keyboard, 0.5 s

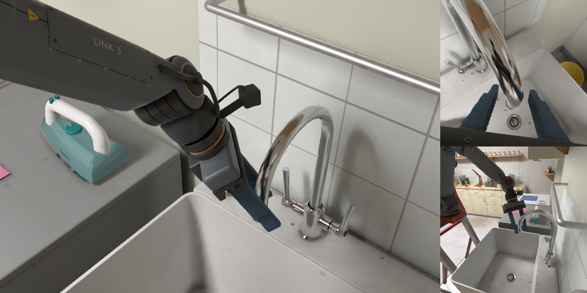R 72 600 572, 52 85 6, 12 -1 -99, 55. Camera 1685, 0 64 77, 100 0 0

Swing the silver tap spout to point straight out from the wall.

> a77 r34 s25 q10 j3
